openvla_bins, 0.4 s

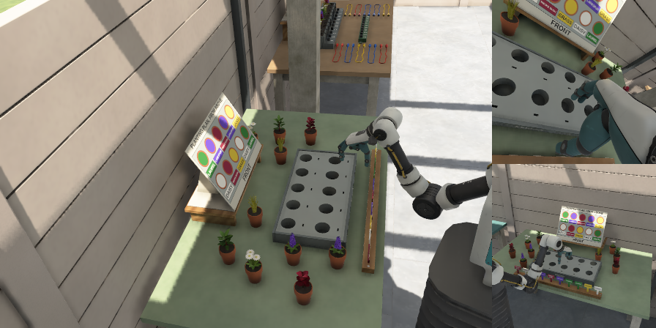R 405 -15 1634, 8 79 61, -84 -28 47, 80, tips 15 -1 124, 24 91 125, 6 96 125, -10 40 66, -22 39 60. Base. Camera 1161, -9 -79 -61

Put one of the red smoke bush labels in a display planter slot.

161 170 121 130 91 119 122 128 141 128 128 115 128 128 115 128 128 128 128 128 128 128 128 128 128
